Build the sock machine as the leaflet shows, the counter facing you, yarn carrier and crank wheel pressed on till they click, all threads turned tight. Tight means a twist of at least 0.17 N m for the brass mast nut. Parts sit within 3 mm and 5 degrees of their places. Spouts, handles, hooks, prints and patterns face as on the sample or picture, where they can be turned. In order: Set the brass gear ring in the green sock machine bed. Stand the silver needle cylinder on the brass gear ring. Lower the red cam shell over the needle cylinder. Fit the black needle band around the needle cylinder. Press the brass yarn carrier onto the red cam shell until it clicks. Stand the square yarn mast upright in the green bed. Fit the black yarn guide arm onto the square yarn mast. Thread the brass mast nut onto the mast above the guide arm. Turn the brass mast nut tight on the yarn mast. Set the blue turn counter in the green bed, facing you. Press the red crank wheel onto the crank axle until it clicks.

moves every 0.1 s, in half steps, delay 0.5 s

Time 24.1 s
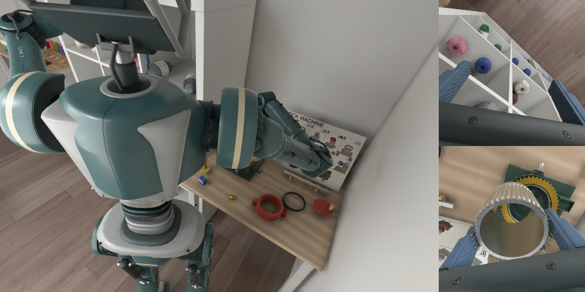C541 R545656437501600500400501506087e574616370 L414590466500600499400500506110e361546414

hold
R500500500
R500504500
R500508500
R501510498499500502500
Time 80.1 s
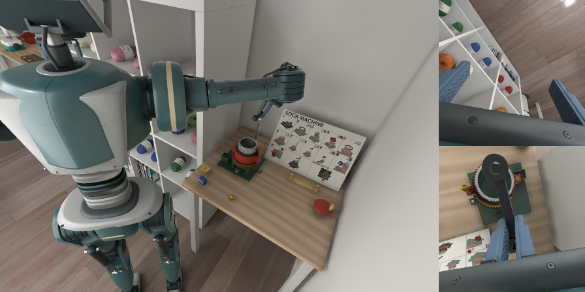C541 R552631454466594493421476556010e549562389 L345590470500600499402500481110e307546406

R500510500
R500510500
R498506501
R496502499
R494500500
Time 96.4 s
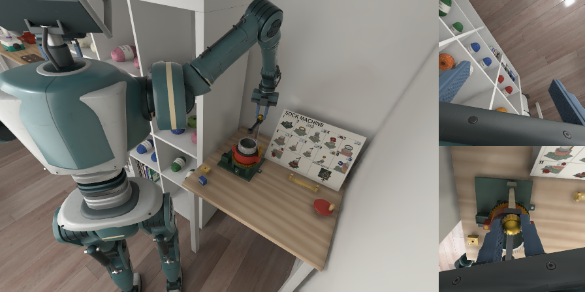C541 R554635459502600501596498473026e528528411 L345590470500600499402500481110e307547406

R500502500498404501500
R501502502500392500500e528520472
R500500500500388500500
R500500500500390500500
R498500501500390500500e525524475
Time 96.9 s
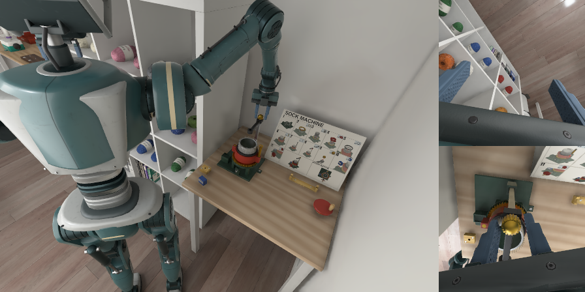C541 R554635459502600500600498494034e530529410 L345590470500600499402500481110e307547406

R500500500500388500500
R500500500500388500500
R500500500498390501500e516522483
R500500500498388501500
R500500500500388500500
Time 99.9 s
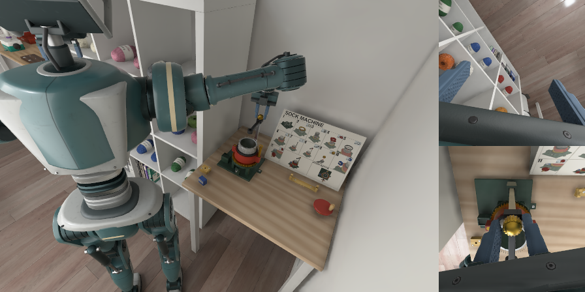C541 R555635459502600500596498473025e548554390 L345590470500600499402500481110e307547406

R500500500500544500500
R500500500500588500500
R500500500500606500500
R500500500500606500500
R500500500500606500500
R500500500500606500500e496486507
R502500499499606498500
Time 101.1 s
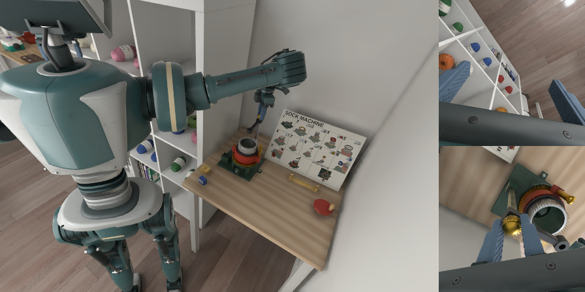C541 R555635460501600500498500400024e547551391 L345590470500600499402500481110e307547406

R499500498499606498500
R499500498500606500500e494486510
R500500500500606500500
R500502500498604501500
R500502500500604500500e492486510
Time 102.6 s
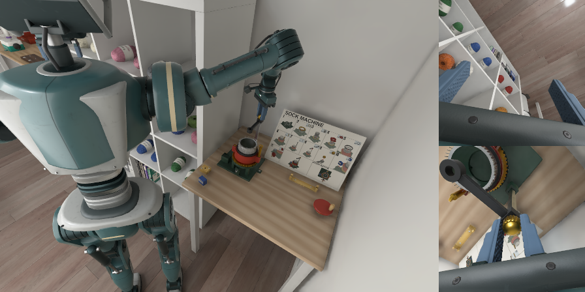C541 R555635459501600501486499599024e542541397 L345590470500600499402500481110e307546406

R500502500498604499500
R501502498500606500500e475476529
R501502498500598500500
R500502500500562500500
R500502500498522499500
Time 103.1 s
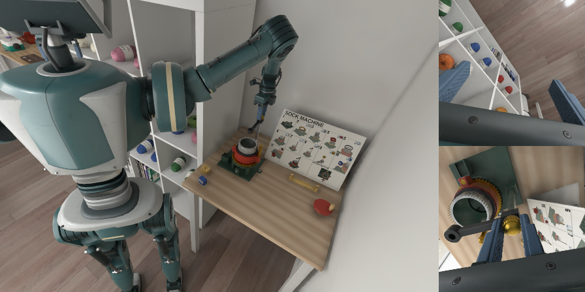C541 R555635460502600501575498566024e537535403 L345590470500600499402500481110e307547406

hold
R502502499500498500500
hold
hold
R500502500500498500510
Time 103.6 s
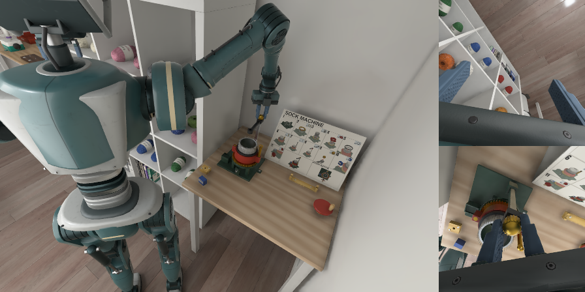C541 R555635459502600500600498504024e532531408 L345590470500600499402500481110e307547406

hold
hold
hold
R500498500500492500500
R500498500500452500500
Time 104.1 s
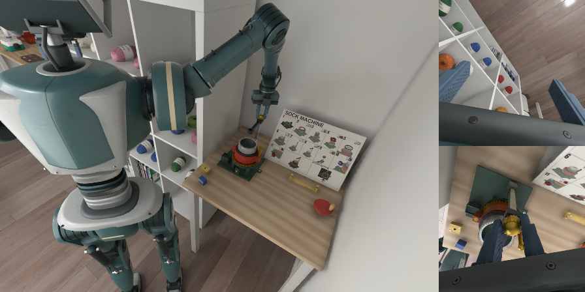C541 R555635459502600500600498504024e532531408 L345590470500600499402500481110e307547406

R500500500500410500500
R500502500500390500500e523522476
R500500500500388500500
R500500500500386500500
R500500500500386500500
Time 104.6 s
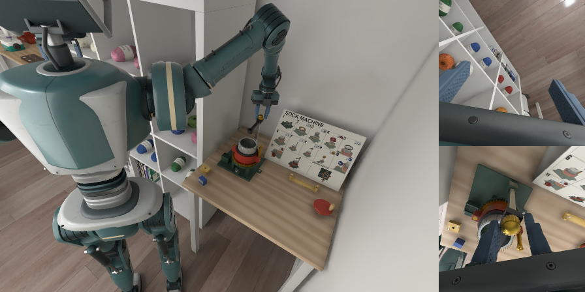C541 R555635459502600500598498519034e534532406 L345590470500600499402500481110e307547406

R500500500499388498500e516520483
R500500500499388498500
R498500501498386501500
R500500500498386501500e513522486
R502500499500386500500
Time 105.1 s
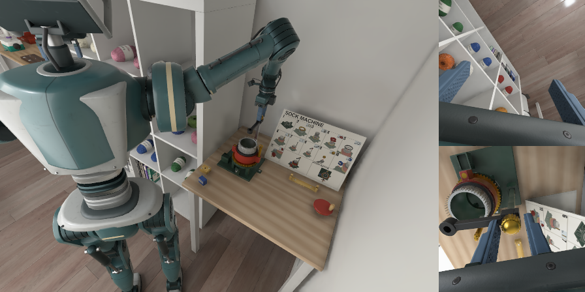C541 R555636459501600501532499595034e540539399 L345590470500600499402500481110e307547406

R500500500500388500500
R498500501498388501500e506514492
R500500500498386501500
R500502500500388500500
R500500500500386500500
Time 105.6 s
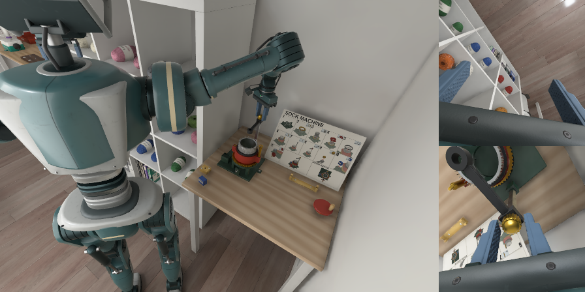C541 R555635459502600500433501574034e544544394 L345590470500600499402500481110e307547406

R500500500500386500500
R500500500500386500500
R500500500500386500500
R500500500498388501500e502506499
R500500500498386501500
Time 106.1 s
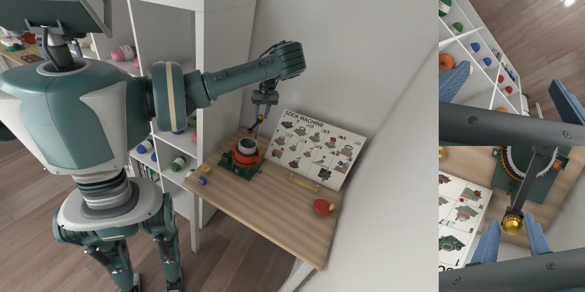C541 R555635459502600500403502477034e546549392 L345590470500600499402500481110e307547406

R498500501500386500500
R500500500500386500500
R500500500500388500500
R500500500500386500500
R500500500500386500500
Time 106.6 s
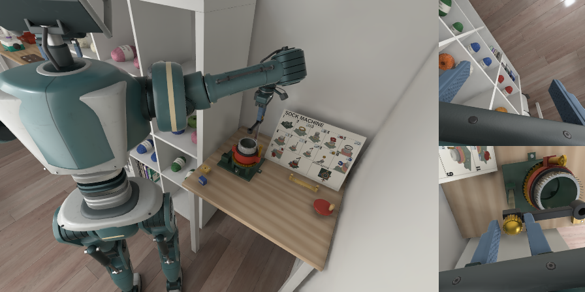C541 R555635459502600500473500404034e547551391 L345590470500600499402500481110e307547406

R500500500500388500500
R500500500500394500466
R500500500500432500500
hold
hold
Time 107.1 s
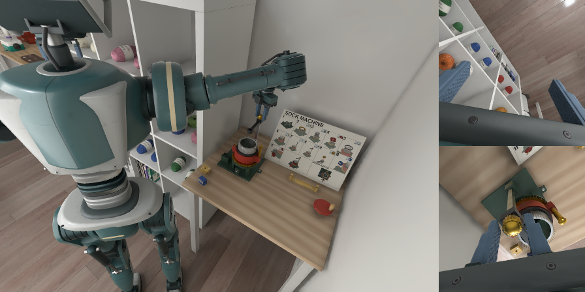C541 R555635459502600500571499430034e548554390 L345590470500600499402500481110e307547406

hold
hold
R500500500500544500500
R500500500500588500500
R500500500500604500500
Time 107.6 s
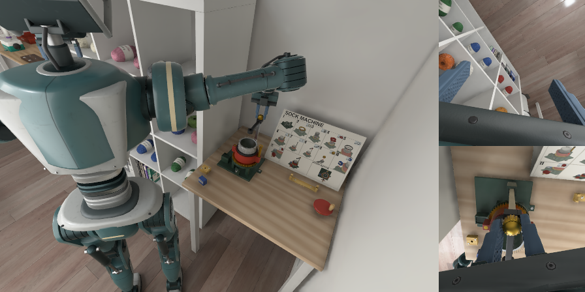C541 R555635459502600501596498473024e548554389 L345590470500600499402500481110e307547406

R500500500500606500500e497492505
R500502500500606500500
R500502500500606500500
R500502500500606500500
R500502500500604500500
R502502499500606500500e496488507
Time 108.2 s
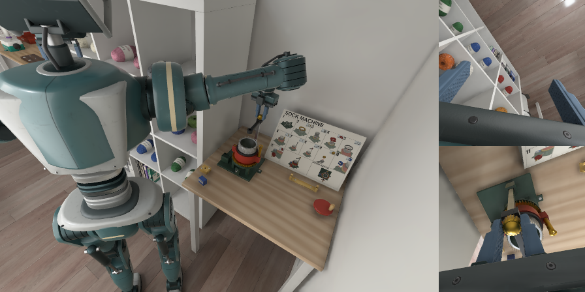C541 R555635459502600500563499422024e548553390 L345590470500600499402500481110e307547406

R502502499500606500500
R500502500500608500500
R500502500498606499500
R500502500498606499500
R501502498500604500500
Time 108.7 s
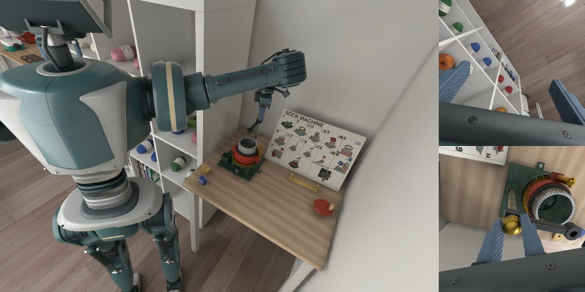C541 R555635459502600501470501405024e547551391 L345590470500600499402500481110e307547406

R501502498500604500500e494484508
R501502498498606501500
R500502500498606499500
R500502500498604499500
R501502498500606500500e491482513
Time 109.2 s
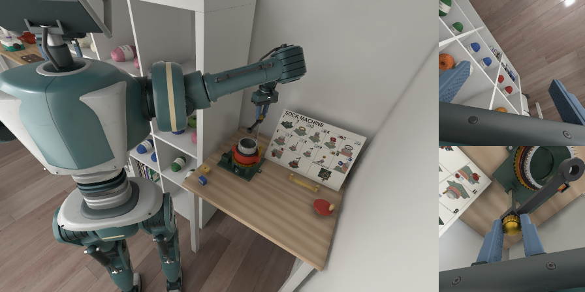C541 R555636460502600501403502474024e546549392 L345590470500600499402500481110e307547406

R501502498500606500500
R499502498498606499500
R500502500498606499500
R501502498498606501500e486480518
R501502498498606501500
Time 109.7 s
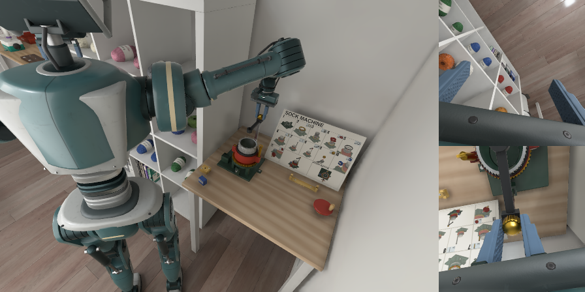C541 R555636460501600501425501567024e544545394 L345590470500600499402500481110e307547406

R501502498498606501500
R501502498498606501500e481478523
R499502498498606501500
R500502500498606499500
R500502500498604501500
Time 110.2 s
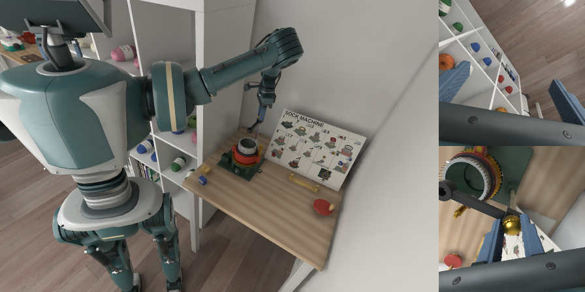C541 R555636459501600501515499599024e541539398 L345590470500600499402500481110e307547406

R501502498498596501500e475480529
R499502498500562500500
hold
R500502500
R502502499498500501500
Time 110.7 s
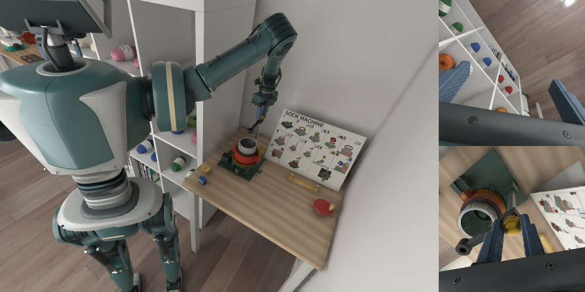C541 R555636460502600501591498540024e536534404 L345590470500600499402500481110e307547406

hold
hold
R500502500498498501510
hold
hold
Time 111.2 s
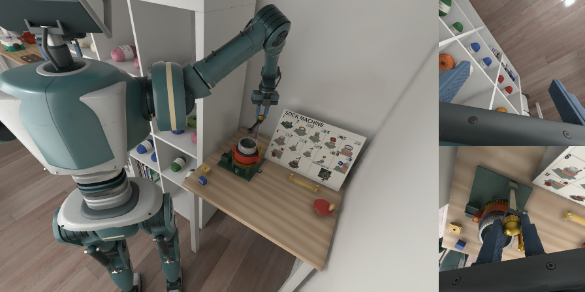C541 R555636459502600501600498504024e533531407 L345590470500600499402500481110e307547406

hold
R500500500500492500500
R500500500500452500500
R500498500500410500500
R500500500500390500500
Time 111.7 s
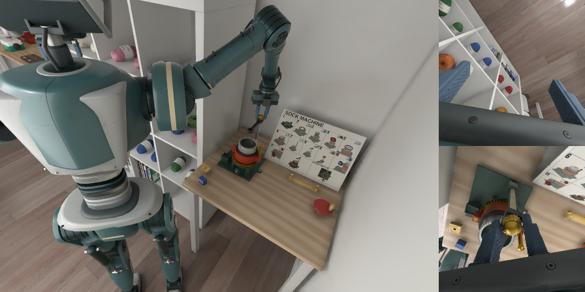C541 R555636459501600500600499504034e533532407 L345590470500600499402500481110e307547406

R500500500500388500500e521520476
R498500501500388500500
R498500501500388500500
R500502500500388500500
R500500500500388500500e512518484
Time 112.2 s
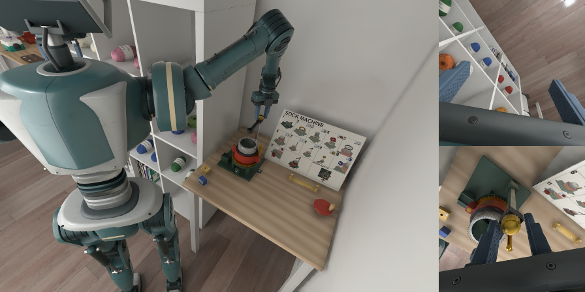C541 R555636459502600500588499548034e538536402 L345590470500600499402500481110e307547406

R500500500498386501500
R500500500498386501500
R500500500500388500500
R499500498500386500500e508514490
R498500501500388500500
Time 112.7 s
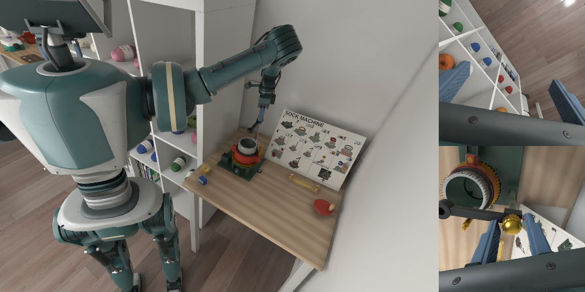C541 R555636459502600501501499600034e542542397 L345590470500600499402500481110e307547406

R500500500500386500500
R500500500498388501500
R500500500500386500500
R500500500500386500500e503506495
R500500500500388500500
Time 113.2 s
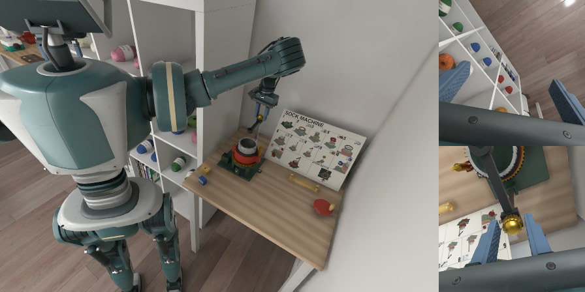C541 R555636459502600500413501549034e545547393 L345590470500600499402500481110e307547406

R500500500500386500500
R500500500500386500500
R500500500498386501500
R498500501500388500500
R500500500500388500500
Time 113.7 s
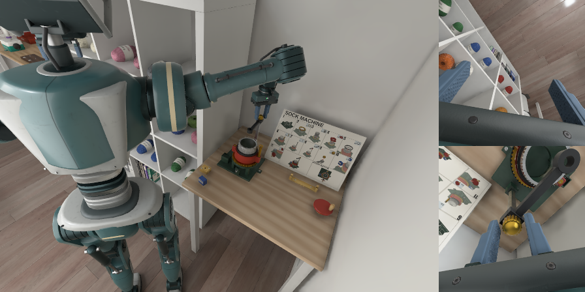C541 R555636459502600500415502448034e547550391 L345590470500600499402500481110e307547406

R500500500500386500500
R500500500500386500500
R500500500500386500500
R500500500500386500500
R500500500500396500466
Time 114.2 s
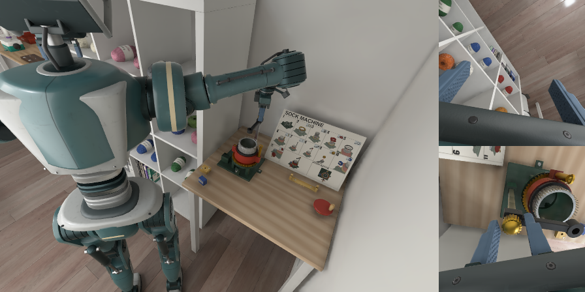C541 R555636459502600500504500400034e548553390 L345590470500600499402500481110e307547406

R500500500500434500500
R500500500500476500500
R500500500500496500500
hold
hold
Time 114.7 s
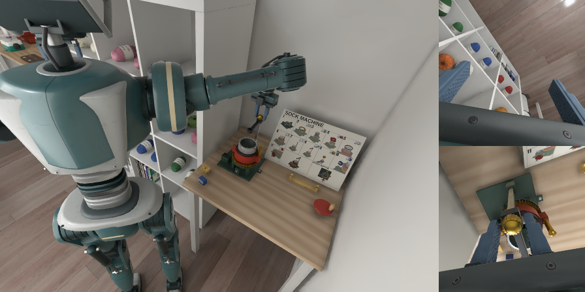C541 R555636459502600500589499455034e548555389 L345590470500600499402500481110e307547406

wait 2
R500500500500542500500e497492505
R500500500500586500500
R500500500500602500500
R500500500500602500500
R500500500500600500500
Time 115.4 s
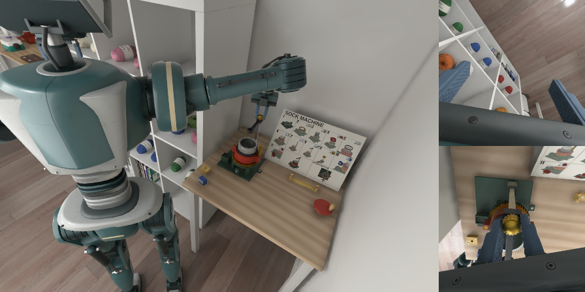C541 R555636459502600500596498473024e548555389 L345590470500600499402500481110e307547406

R499500498499602498500
R499500498499602498500
R501502498500600500500
R502502499498602501500
R502502499498602501500
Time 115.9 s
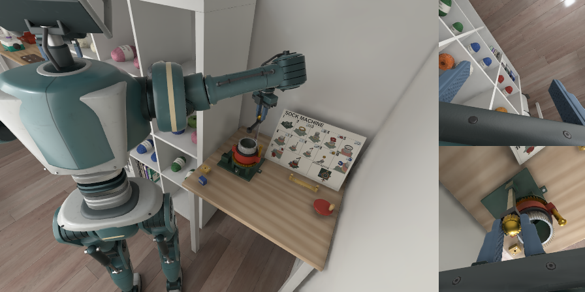C541 R555636459501600501541500409024e548553390 L345590470500600499402500481110e307547406

R499502498498602499500e496488507
R499502498498600499500
R499502498498602501500
R501502498498598501500
R499502498498582501500
